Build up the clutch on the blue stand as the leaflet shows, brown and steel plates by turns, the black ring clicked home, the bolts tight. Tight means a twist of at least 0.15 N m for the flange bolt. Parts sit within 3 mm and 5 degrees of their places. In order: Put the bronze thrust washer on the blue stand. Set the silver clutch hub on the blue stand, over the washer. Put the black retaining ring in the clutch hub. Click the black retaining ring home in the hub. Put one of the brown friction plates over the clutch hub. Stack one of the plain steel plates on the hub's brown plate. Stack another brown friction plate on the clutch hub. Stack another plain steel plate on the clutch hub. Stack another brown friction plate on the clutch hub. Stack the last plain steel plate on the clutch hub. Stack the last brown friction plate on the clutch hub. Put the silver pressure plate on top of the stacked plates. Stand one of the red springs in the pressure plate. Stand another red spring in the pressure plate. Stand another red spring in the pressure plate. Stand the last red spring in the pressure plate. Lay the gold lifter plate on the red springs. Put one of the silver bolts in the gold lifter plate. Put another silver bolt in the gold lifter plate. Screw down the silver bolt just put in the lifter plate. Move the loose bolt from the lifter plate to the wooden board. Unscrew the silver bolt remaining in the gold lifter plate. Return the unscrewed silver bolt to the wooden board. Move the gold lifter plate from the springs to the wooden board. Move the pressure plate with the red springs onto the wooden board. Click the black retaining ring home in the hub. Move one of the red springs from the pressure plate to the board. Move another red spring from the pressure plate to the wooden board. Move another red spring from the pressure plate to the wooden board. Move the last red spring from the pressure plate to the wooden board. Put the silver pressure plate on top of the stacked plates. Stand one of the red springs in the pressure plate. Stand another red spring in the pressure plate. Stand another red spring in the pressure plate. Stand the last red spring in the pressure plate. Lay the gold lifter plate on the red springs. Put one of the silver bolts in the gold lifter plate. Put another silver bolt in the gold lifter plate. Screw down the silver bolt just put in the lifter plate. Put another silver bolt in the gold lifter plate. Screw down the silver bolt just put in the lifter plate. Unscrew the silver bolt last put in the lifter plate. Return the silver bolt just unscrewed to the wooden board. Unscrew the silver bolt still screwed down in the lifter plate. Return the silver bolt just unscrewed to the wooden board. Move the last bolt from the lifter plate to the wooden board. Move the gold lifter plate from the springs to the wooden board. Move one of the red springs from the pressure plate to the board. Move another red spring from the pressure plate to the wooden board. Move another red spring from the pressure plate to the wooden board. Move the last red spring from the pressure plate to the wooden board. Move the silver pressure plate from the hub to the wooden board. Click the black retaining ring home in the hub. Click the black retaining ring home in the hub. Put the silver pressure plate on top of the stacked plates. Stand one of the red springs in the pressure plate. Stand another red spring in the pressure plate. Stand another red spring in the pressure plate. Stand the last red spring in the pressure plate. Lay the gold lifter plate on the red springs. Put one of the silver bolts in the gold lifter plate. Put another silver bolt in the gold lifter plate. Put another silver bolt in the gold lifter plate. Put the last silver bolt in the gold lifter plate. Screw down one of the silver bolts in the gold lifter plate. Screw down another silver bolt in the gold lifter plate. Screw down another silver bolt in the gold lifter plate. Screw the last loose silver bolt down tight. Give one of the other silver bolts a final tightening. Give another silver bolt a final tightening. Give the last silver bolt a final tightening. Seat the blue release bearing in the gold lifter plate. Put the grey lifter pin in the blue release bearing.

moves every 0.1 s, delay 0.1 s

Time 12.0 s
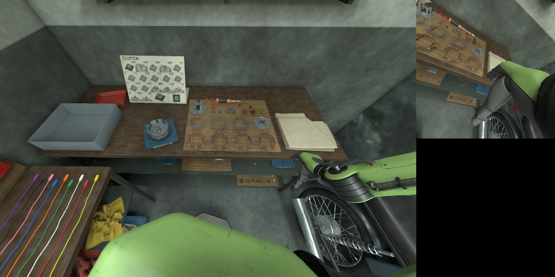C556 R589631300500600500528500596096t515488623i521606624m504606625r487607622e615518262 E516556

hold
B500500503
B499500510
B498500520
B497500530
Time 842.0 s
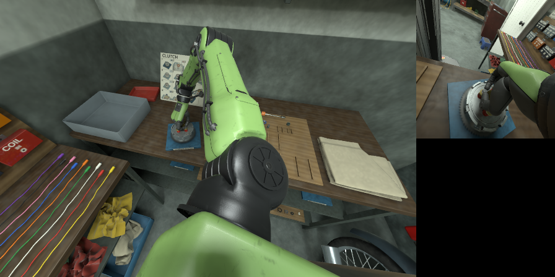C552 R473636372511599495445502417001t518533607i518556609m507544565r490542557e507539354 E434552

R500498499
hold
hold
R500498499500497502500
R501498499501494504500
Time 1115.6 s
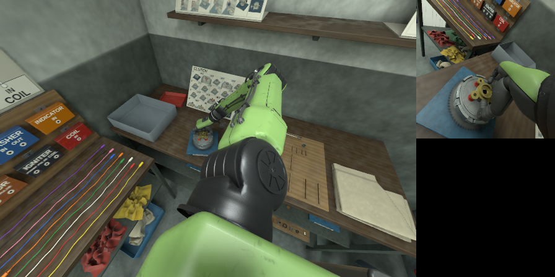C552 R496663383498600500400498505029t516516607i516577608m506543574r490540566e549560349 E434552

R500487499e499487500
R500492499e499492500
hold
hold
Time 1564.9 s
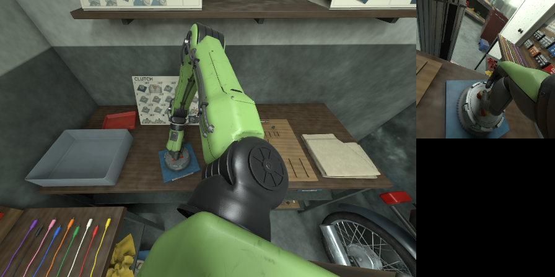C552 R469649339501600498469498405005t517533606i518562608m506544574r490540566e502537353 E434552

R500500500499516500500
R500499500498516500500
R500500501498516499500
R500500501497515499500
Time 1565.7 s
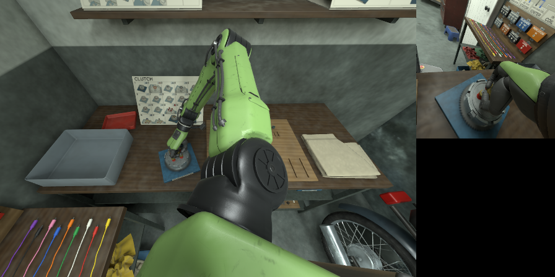C552 R469649339500600491429494430005t517533606i518562608m506544574r490540566e520541355 E434552

R501500500496511499500
R500500500
R499499500500501500500
Ri500499500
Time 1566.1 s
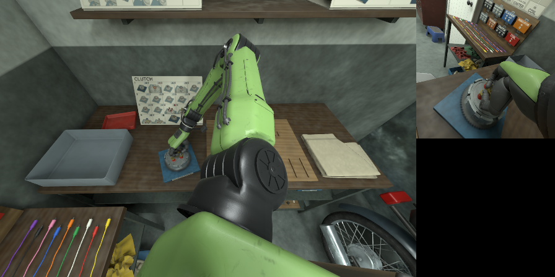C552 R469649340500599486419492443005t517533606i518562608m506544574r490540566e525543355 E434552

Rt500504501i501495500
R501500500
Rt500504500i501494499
Ri500494500
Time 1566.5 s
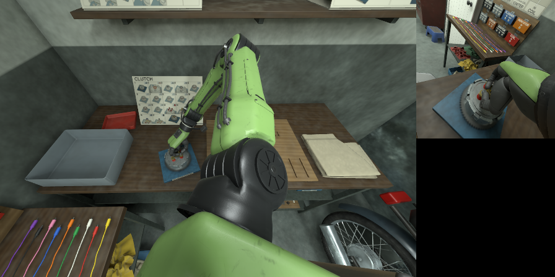C552 R469649340500599486419491443001t517535607i519558608m506544574r490540566e525543355 E434552

Rt500497500i500497500
Rt501500498i501497498m500500499
Rt501504497i501496496m500500497r500500497
Rt501503498i501497497
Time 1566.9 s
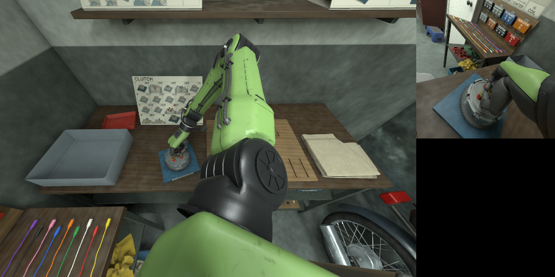C552 R469649340500599486419492443000t518535606i519555608m507544574r490540566e526543355 E434552

Rt500505498i500495497m500500497r500500497
Ri501494497m500500497r500500497
R500500499502496500500t500506498m500500497
R500500499504490501500t501506497i502493496m500500497r500500497
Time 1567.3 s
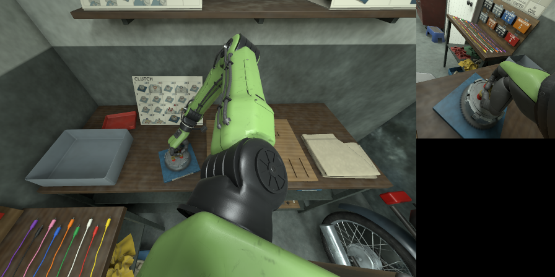C552 R469649340500599486419492442000t517535606i519555608m507544570r490540562e525543355 E434552

R500500499505486502500t501507497i502492496m500500497r500501497
R500500499505484502500m500500497
R501500499504484501500
R501500499504484500500m500500497r500501498
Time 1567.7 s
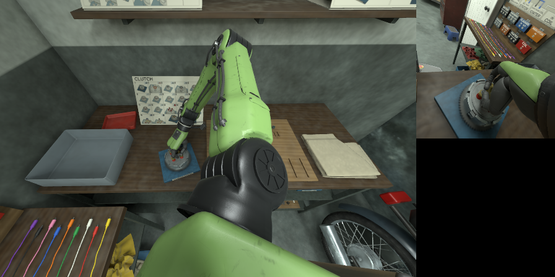C552 R469649340500600493433495426000t517535606i520555608m507544566r490541558e520541355 E434552

R500500499503484501500
R500500499502484501500
R501500499502484500500t501508496m500501499r500501499
R501500500502484500500
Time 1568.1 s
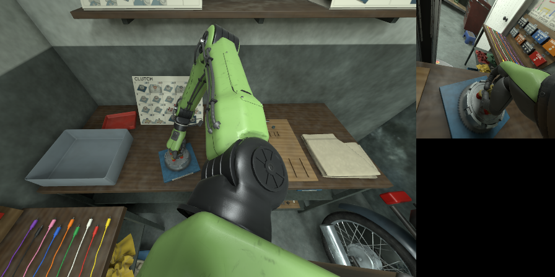C552 R469648339500600497453497412000t517535606i520555608m507544564r490542557e510538355 E434552

R501500500501484500500
R501500500500484500500
R501500500499484501500
R501500500499484502500
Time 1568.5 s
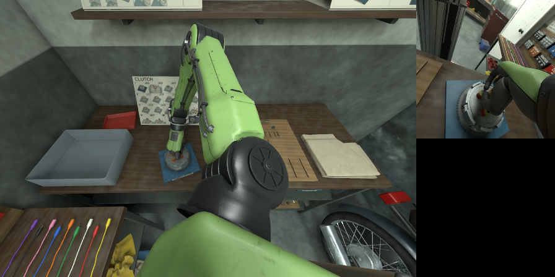C552 R469649339500600498476498403000t517536606i520555608m507545563r490543556e501537353 E434552

R501500500498485504500
R501500500498485507500t502507496
R501500500498489506500t501503498i500496498
R501500500499495503500t500499500i500501500
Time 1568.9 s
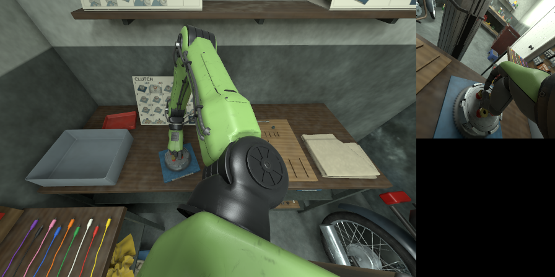C552 R469649339494600495499495400000t517535606i520555608m507545563r490543556e496537352 E434552

Rt500498500i500502500
Rt500497501i500503500
Rt500496500i500506500m500499502r500499502
Rt500498500i498505500m500499506r500499505
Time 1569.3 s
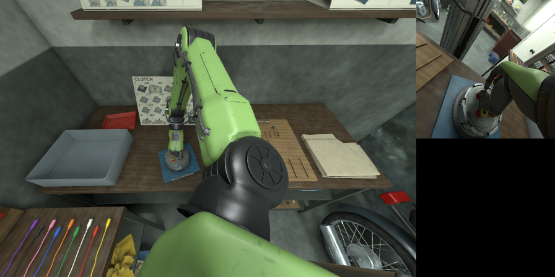C552 R469649339492600494501494400003t517533607i520558608m507545563r490543556e495537352 E434552

Rr500497506
Rt500501500m500500506r500498506
Ri499500499m500500506r500499505
hold
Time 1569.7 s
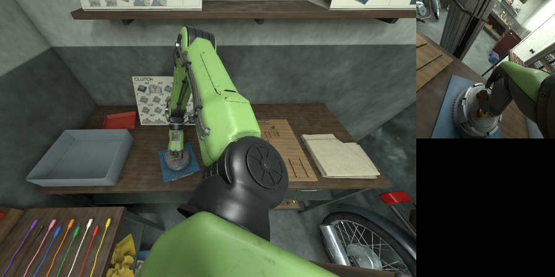C552 R469649339492600494501494400005t517532606i518562608m507544570r490540563e495537352 E434552

Rr500500502
hold
hold
R499500500501504498500
R499501500502511494500
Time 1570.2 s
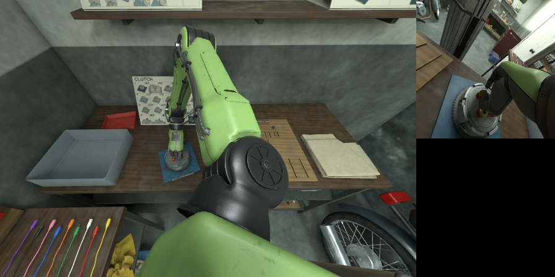C552 R469649339493600494500494400005t517533606i518562608m507544574r490540566e495537352 E434552

R499501500502516493500
R499500500502517495500
R499499500501517498500
R500500501501518500500
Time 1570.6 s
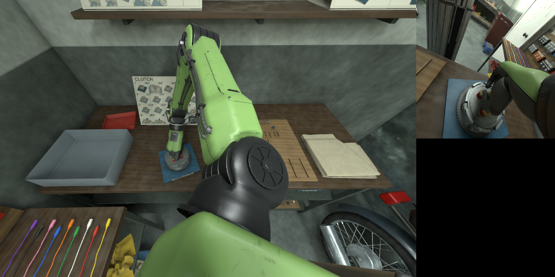C552 R469649339500600498477498403005t517533606i518562608m507544574r490540566e498537353 E434552

R500500500500518500500
R500500500499517500500
R500500500498517500500
R499500501498517500500
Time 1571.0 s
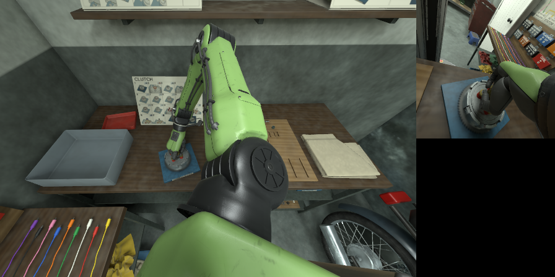C552 R469649339500600498452498412005t517533606i518562608m507544574r490540566e508537354 E434552

R500500501497517499500
R500500501496517499500
R500500501496517499500
R500500501495516499500
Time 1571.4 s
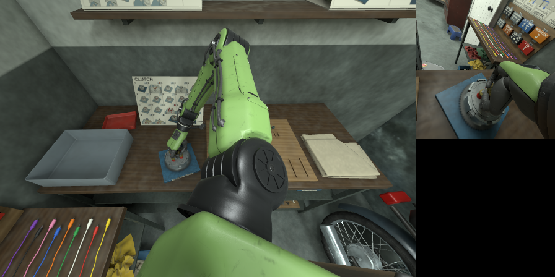C552 R469649340500600493431495428005t517533606i518562608m507544574r490540566e518540355 E434552

R500500500496512499500
hold
hold
hold
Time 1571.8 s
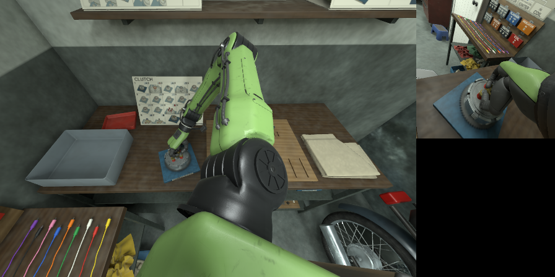C552 R469649340500599489422493438005t517533606i518562608m507544574r490540566e523542355 E434552

Rt500504500i500495500
hold
hold
Ri501495500
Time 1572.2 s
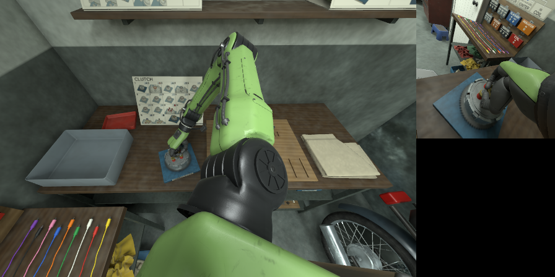C552 R469649340500599489422493438000t517536606i518558608m507544574r490540566e523542355 E434552

Rt500501500i500495500
Rt500498500i500499500
Rt501502498i501498498m500500499r500500499
Rt501505496i501495496m500500497r500500497
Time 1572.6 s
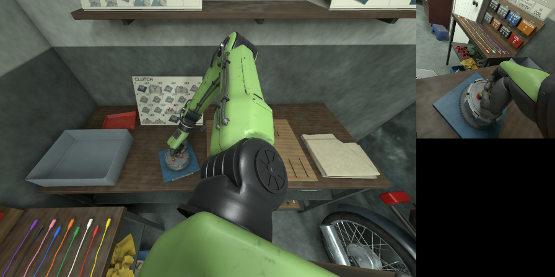C552 R468649340500599489422493438000t517535607i519556608m507544574r490540566e523542355 E434552

Rt501504497i501497497
Rt501506497i501494497m500500497r500500497
Rm500500497r500500497
Rt501507497i501493497m500500497
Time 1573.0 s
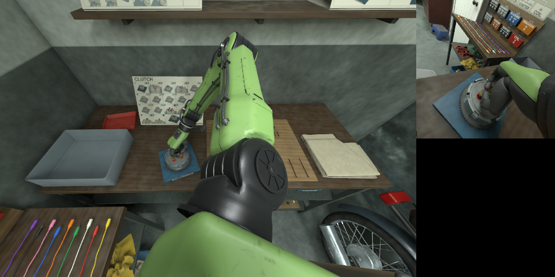C552 R469649340500599489422493438000t518536606i519556608m507544570r490540562e523542355 E434552

R500500499501496501500t501508497i501492496m500500497r500500497
R500500499503489501500
R500500499505484501500m500500497r500501497
R499500499505483501500
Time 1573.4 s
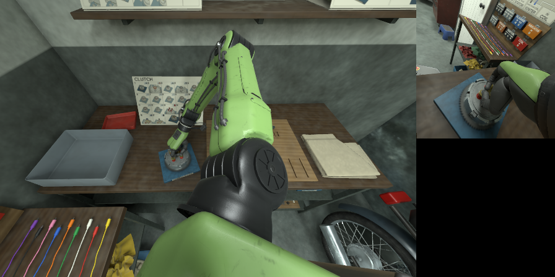C552 R468649340500600492429495430000t518536606i519556608m507544567r490540559e521541355 E434552

R500501499504483501500m500500497
R500501499503483501500m500501498r500501499
R500501499502483500500
R500500499501482500500
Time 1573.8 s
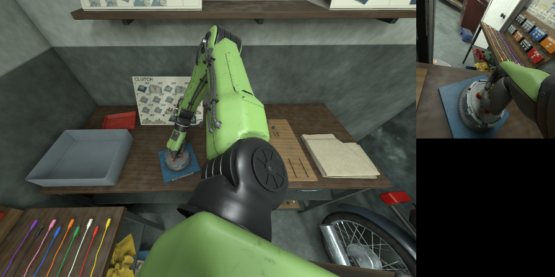C552 R468649339500600498449498414000t518536606i519556608m507545564r490541557e512538355 E434552

R500500500501482500500m500500499r500501499
R501501500500483500500
R501501500499483501500
R501500500499483501500
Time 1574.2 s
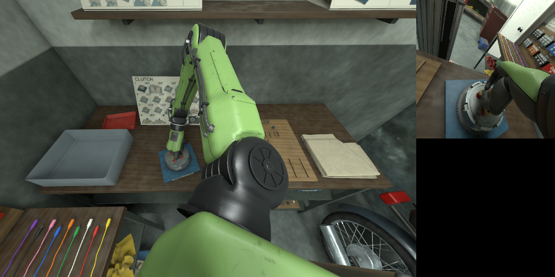C552 R469649339500600499474499404000t518536606i519556608m507545563r490543556e502537354 E434552

R501500500499483504500
R501501500498483507500
R501501500498488506500t500504498i501496498
R501501500499495503500t500499500i500500499
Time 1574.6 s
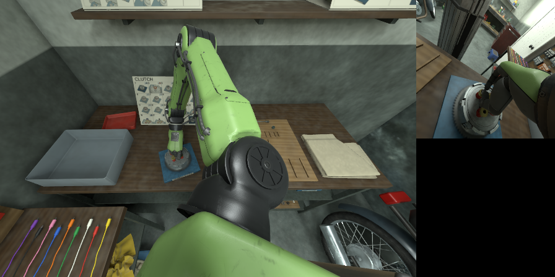C552 R468649339493600495499495400000t518536606i519556608m507545562r490543556e496537352 E434552

Rt500498500i500502500
Rt500496500i499503500
Rt500495501i499504500
R500499500t500498500i499504500m500500502r500499502
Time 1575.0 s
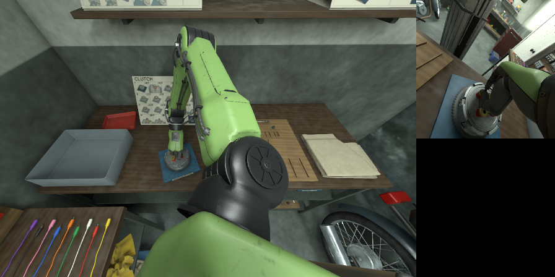C552 R469649339492600495501495400003t517533606i518558608m507545562r490543556e495537352 E434552

R500499500m500499506r500499505
Rt500501500m500499508r500497506
Rm499499507r500498506
Rm499500506r500499505
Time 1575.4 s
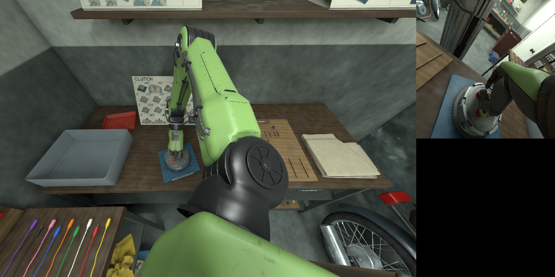C552 R469649339492600495501495400005t517532606i518561608m507543569r490540561e495537352 E434552

Rm500500502
Rm500500502r500501502
Rt500499500i500501500m500500502
R500500500501502498500t500496500i500503500r500500501
R500501500501506496500
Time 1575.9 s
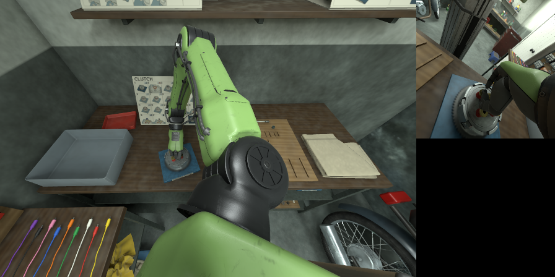C552 R469649339492600495501495400005t517532607i518562608m506543573r490540565e495537352 E434552

R500501499502508495500
R499501499502508495500
R499501500502507495500
R500501500501507495500
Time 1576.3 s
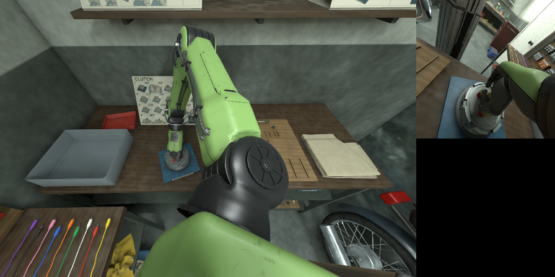C552 R469649339498600498490497401010t517529607i518565608m506543574r490540566e495537352 E434552

R500501499501507495500
R499501499502507496500
R499501500502505497500
hold
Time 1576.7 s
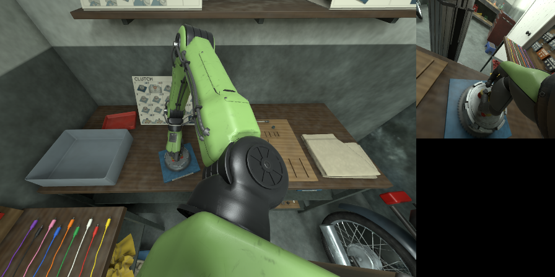C552 R469650339505600500480501402010t517529607i518565608m506543574r490540566e494537352 E434552

hold
Rt500501500i500499500
Rt500505500i500495500
hold
Rt500504500i500495500
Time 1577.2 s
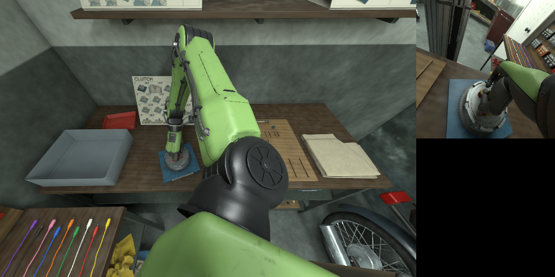C552 R469650339507600500478502402009t517530607i518563608m506543574r490540566e494537352 E434552

Rt500502500i501494500
Rt500502500
Rt500502500i501494500
R501500500500500500500t500499499i500498499
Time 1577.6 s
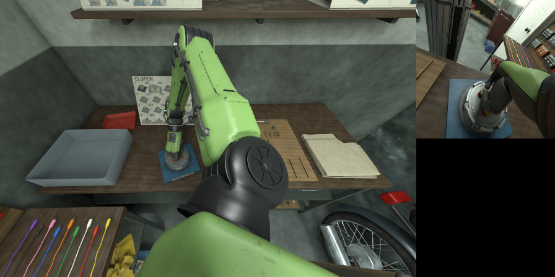C552 R469650339507600500478502402002t517534607i519557609m506543574r490540566e494537352 E434552

R501500500t501502498i501496497m500500498r500500498
Rm500500497r500500497
Rt501504498i501495498m500500497
Rm500500497r500500497
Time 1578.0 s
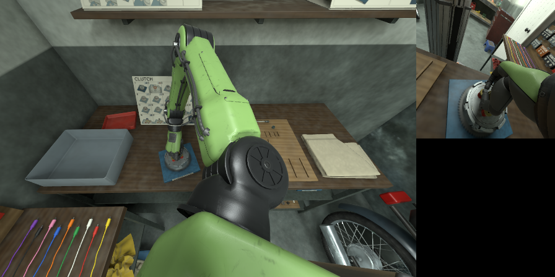C552 R469650339507600500478501402001t518534606i519556608m506543573r490540564e494537352 E434552

Rm500500497r500500497
Rt500504498i500495497m500500497
Rm500500497r500500497
R500499500
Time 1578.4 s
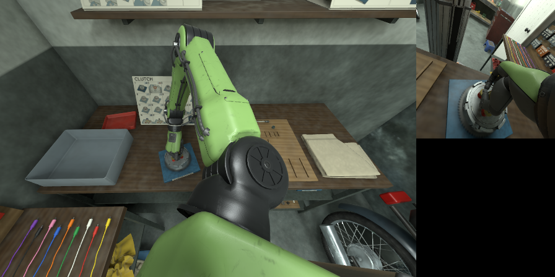C552 R469650339507600500478501402001t518534606i519556608m506543569r490540561e494537352 E434552

R500498500m500500497r500501497
R500497500
Rm500500497
Rm500501498r500501499
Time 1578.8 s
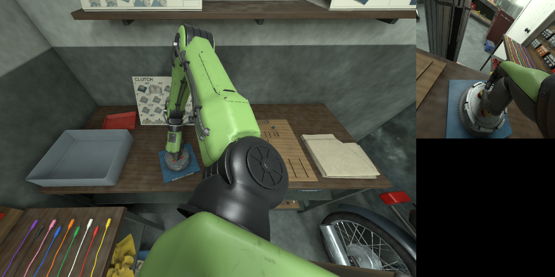C552 R469650339507600500478501402001t518534606i518556608m506543566r490541558e494537352 E434552

hold
hold
Ri501495498m500501499r499501499
hold
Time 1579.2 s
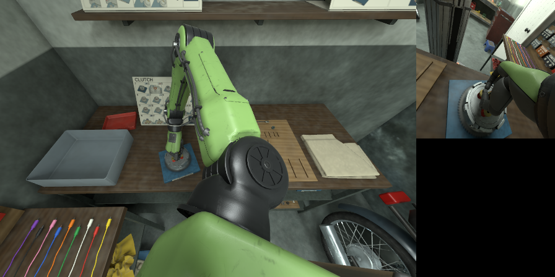C552 R469650339507600500478501402001t518534607i519556608m506544564r490542557e494537352 E434552

hold
R500498500
R500494500e500494500
R500490500e500490500
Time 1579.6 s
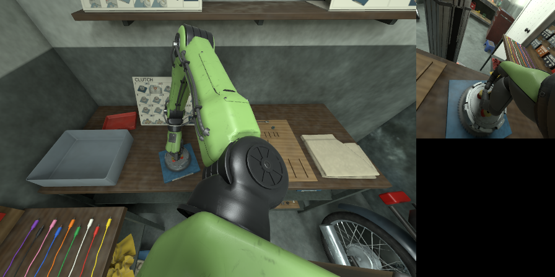C552 R469650339507600500478501402002t518534607i519556608m506545563r489543556e494537352 E434552

R501491500e500492500
hold
hold
hold
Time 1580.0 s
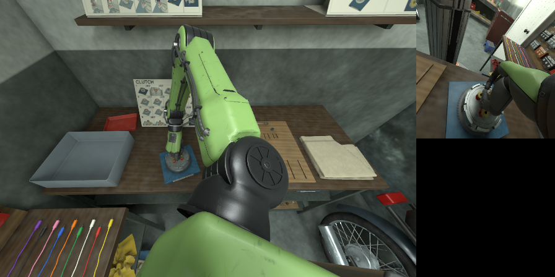C552 R469650339506600500478502402002t518534607i519556608m506545563r489543556e494537352 E434552

hold
hold
hold
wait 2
R500495500498503501500
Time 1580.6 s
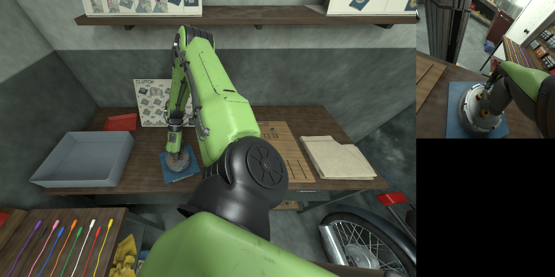C552 R469650339507600500478501402002t518534607i519556608m506545563r489543556e494537352 E434552

R502491502496507501500
R509493509494512501500
R517497517492515500500
R528503525492516499500
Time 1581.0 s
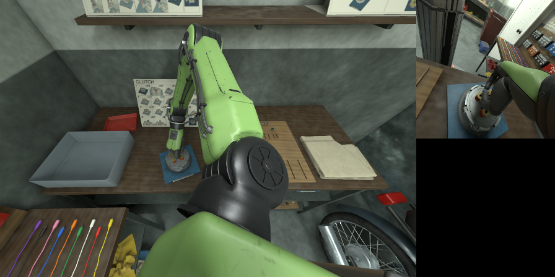C552 R470648341505600494468496405002t518534607i519556608m506545563r489543556e502537354 E434552

R535508531494517499500
R539511532497518499500
R539513530500518498500
R536513528502518498500
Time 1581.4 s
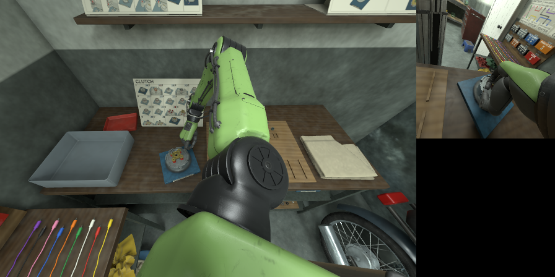C552 R484650352503599483445488417002t518534607i519556608m506545563r489543556e519545355 E434552

R533513527503518498500
R533513526503518497500
R534512526503518497500
R536510525502519497500
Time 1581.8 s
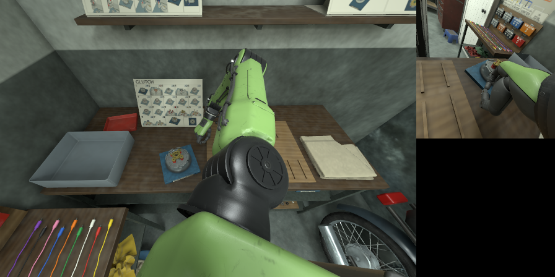C552 R499656364501599486424492435002t518534607i519556608m506545563r489543556e534552354 E434552

R538509523502519497500
R539508521502518497500
R540507520502518497500
R540506519501519498500
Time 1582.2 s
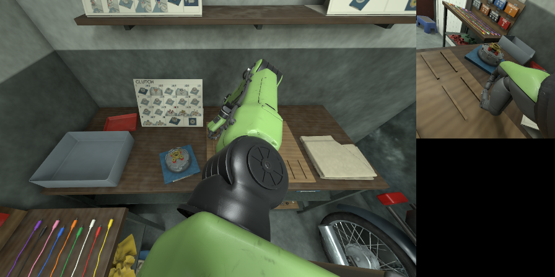C552 R516660375502599488409497459002t518534607i519556608m506545563r489543556e546558350 E434552

R539505518501519498500
R539504517501518498500
R539504515501518498500
R538504514501518498500
